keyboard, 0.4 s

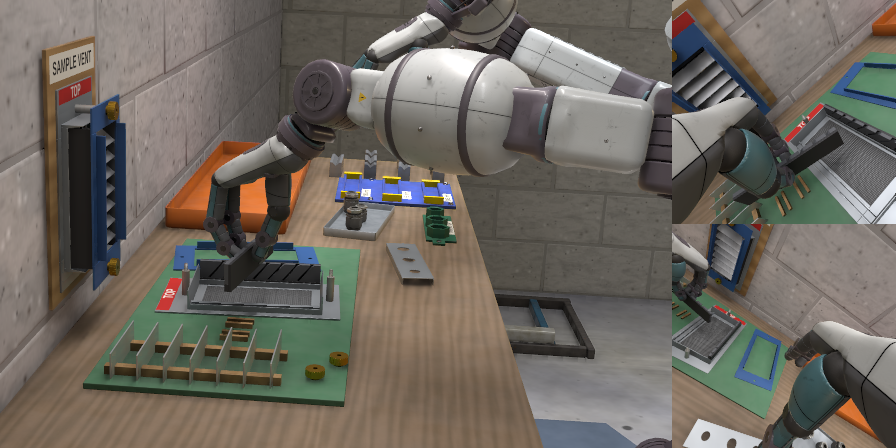R 104 253 1609, 0 100 0, -100 0 3, 119, tips 21 -14 152, 30 130 154, 6 130 155. L -97 395 1299, -1 100 1, 95 1 -30, 4, tips 21 -46 153, 29 -71 154, 5 -70 154. Base. Camera 512, 1 26 96, 100 -5 0

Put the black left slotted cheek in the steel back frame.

L> d1 w10 i1 e17 x4
